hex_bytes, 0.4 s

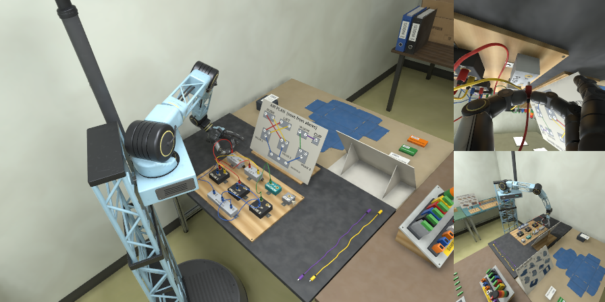R -119 1302 1499, 64 67 -39, 52 0 85, 5, tips 0 -16 158, 30 94 176, 0 12 160, -30 95 176. Camera 1393, -7 66 75, 99 11 0

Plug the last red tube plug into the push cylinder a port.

8018007FF800800800FFF8007C28218008008008008538348007F880E
